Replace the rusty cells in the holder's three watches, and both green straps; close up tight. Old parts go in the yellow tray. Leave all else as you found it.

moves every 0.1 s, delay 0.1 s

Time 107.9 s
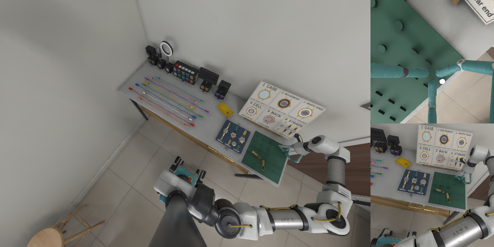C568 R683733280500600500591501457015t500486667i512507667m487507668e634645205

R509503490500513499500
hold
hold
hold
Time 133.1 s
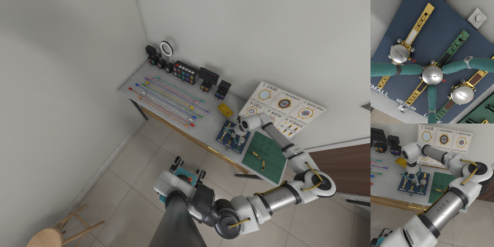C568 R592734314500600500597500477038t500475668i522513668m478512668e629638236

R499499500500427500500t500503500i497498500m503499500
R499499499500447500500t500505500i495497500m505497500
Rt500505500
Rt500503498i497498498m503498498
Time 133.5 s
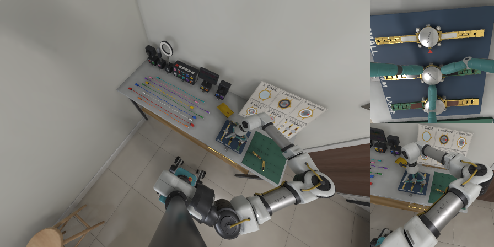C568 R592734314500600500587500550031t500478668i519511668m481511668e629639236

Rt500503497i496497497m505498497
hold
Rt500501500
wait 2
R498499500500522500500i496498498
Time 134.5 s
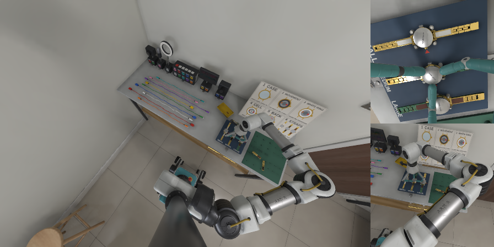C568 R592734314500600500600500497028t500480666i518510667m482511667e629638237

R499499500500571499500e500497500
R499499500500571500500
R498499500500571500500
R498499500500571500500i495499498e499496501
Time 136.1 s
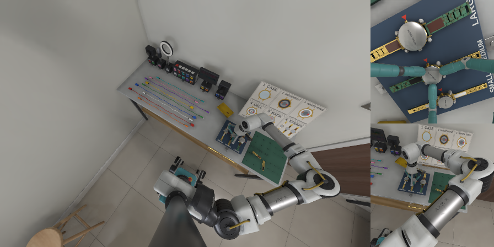C568 R592734314500600500402500522028t500480666i519509666m483512666e628632238

R499502499500538500500
R499502499500523500500
Ri494502498m503495498
hold
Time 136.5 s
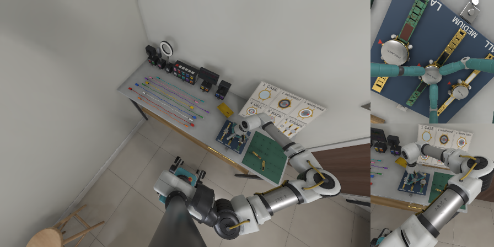C568 R592734314500600500415500552028t500480666i518509666m484513666e628632238

hold
Rt500501500i496499499m501495499
hold
R499502499500497500500i498499500m501497500
R500501499500490500500t500500501i499500500m500501500
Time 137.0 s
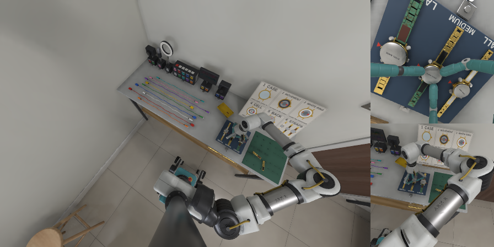C568 R592734314500600500415500552028t500479666i517511666m484512666e627632238

R500500499500488500500t500499500i501501500e501499497
R500499499500490500500t500498500i502501500m499502500
R499498499t500497500i503501500m498502500
Rt500496500i503501500m497502500
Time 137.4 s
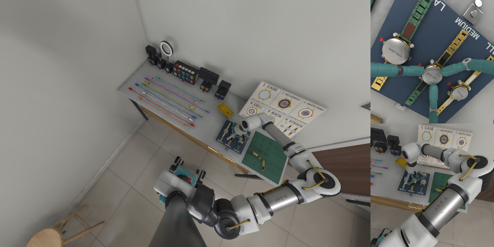C568 R592734314500600500410500543032t500477666i519513666m482513666e627631238

Rm497501500
Rt500498501i502500501m497500501
Ri502500501
Rt500499501m498499501
R499498499t500497500i503501500m496501500
R502493498500499500500t500497500i503501500m496501500
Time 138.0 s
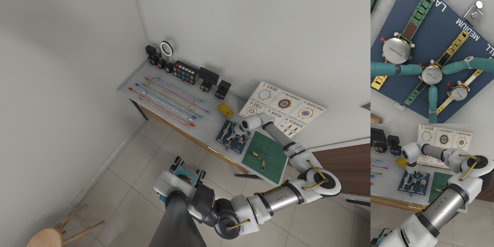C568 R592734314500600500410500543040t500473667i523514667m477514667e627631238

R506488495500497500500
R515486489500495500500t500499500
R524489483500494500500
R530494479500494500500
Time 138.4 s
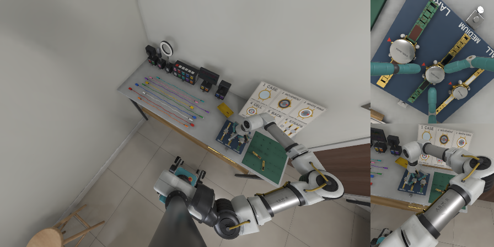C568 R596730311500600500408500539045t500471667i525514667m475515667e629630232

R532499479500494500500
R525504483500494500500
R517508488500495500500
R508509493
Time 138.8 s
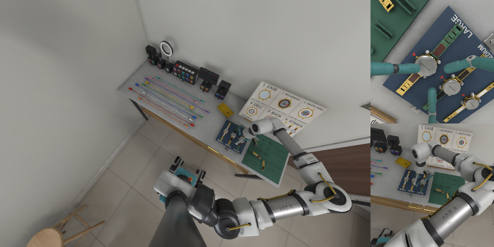C568 R605731305500600500405500532045t500471667i525514667m475515667e631633224

R503508497
R500505499500499499500
R499503500
hold
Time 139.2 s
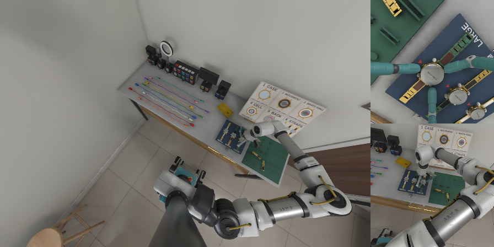C568 R607734305500600500405500531045t500471667i525514667m475515667e632634223

hold
hold
Rt500505500i496498500m504498500
hold
Rt500505500i496498500m504498500
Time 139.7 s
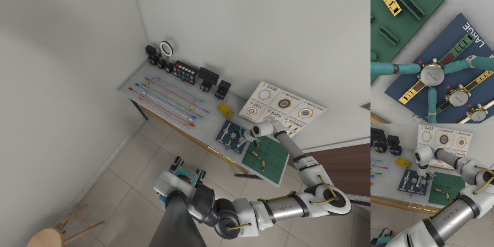C568 R607734305500600500405500531038t500475667i522513667m477513667e632634224

Rt500504500i497498500m504498500
Rt500504498i496497498m504497498
Ri496497498m504497498
Rt500504498i494497498m505497498
hold
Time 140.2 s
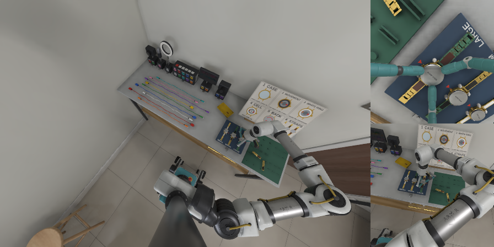C568 R607734305500600500405500531033t500479666i521512667m479512667e632634224

Ri495497498
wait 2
R499502499500492500500
R499503499500483500500
R499503499500467500500e500502501
R499503500499453500500
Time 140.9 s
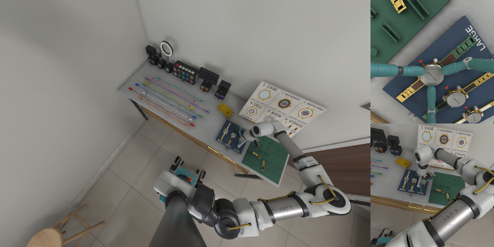C568 R607734305500600500401500515033t500479666i520513667m478511667e632634224

R499503500499441500500
R499503500499434500500
R499501500500429500500e501506499
R499500499500425500500
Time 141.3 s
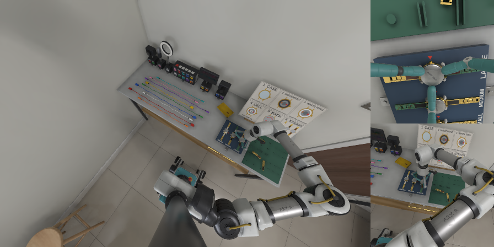C568 R607734305500600500415500447033t500479666i521512667m479511666e632635224

R499499499500423500500
R499500499499422500500e501506499
R499500499499422500500
R499500500500422500500e500503501
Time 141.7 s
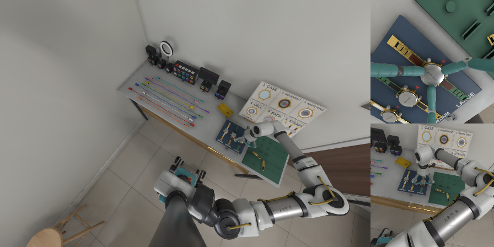C568 R607734305500600500498500400033t500479666i521512667m479511667e632636223

R499500500500422500500
R499500500500422500500
R499500500500422500500i496496498m506499498
R499500500500423500500e501504498
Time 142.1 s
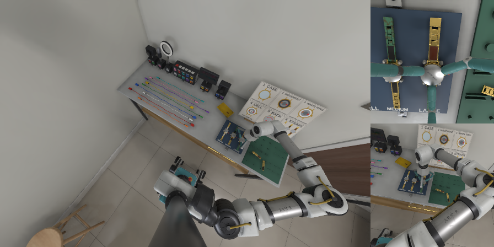C568 R607734305500600500577500436033t500479666i521512667m479512667e633637223

R499500500500423500500
R499500500500422500500
R499500500500422500500t500503499i494496497e501504498
R499500500500422500500
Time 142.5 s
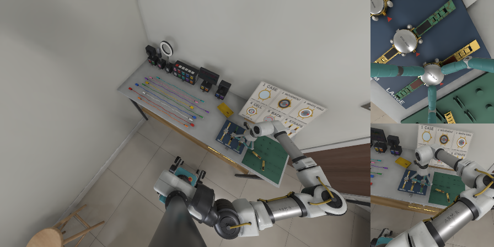C568 R607734305500600500600500508033t500479666i521512667m480512667e633638222

R499500500500422499500t500504499i493495497m507497498
R499500500500426499500t500503499i494496498m506498498e500503501
R498500500500447500500t500501499i498499499m502499499
R498500500500471500500t500499500i500501500m499500500
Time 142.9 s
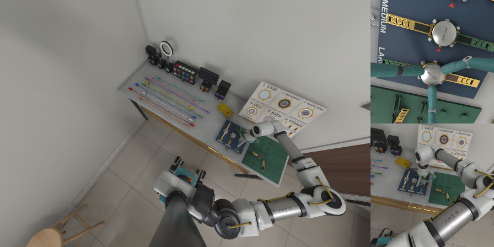C568 R607734305500600500562500578033t500479666i521512667m480512667e633639222

R498500500500489500500t500498500i501501500m499501500
Rt500497500i503501500m498502500
Rt500497500i503501500m497502500
Rt500498500
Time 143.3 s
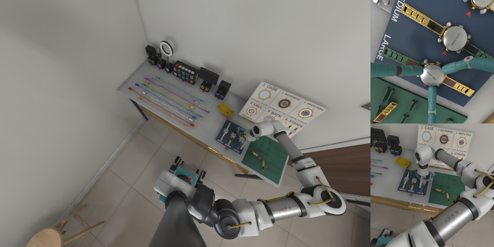C568 R606734305500600500554500584039t500475665i524513667m477513667e633639222

R499499499m499500500
R499499499500504500500t500498501
R499499499500525500500i500501500
R499499500500549500500t500498502m500501501
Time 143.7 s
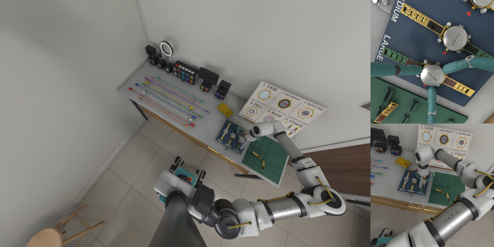C568 R606734304500600500560500580041t500474666i524513667m476513667e633639222

R499498500500567500500e500498499
R499498500500574500500
R498498500500576500500
R498499500500577500500e500499500
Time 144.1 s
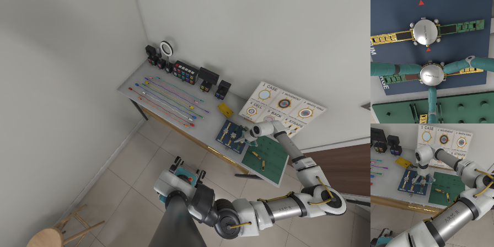C568 R607734305500600500600500501043t500473668i524514667m476514668e633639223

R499499500500577500500
R499499500500577499500e500496499
R499498499500577499500
R498498499500577499500
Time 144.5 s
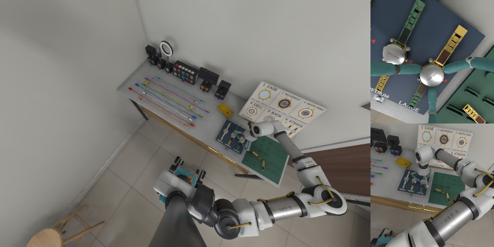C568 R607734304500600500572500431043t500473668i524514667m476514668e632637223

R498499500500577500500e500497499
R499499500500577500500
R499499500500577500500
R499499500500577500500e500498499
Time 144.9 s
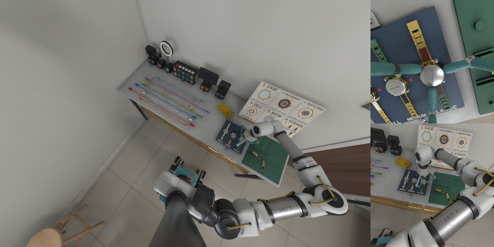C568 R606734304500600500492500400043t500473668i524514667m476514668e632636223

R499499500500577500500
R499498500500577499500
R498498499500577499500e499497502
R498499499500577500500
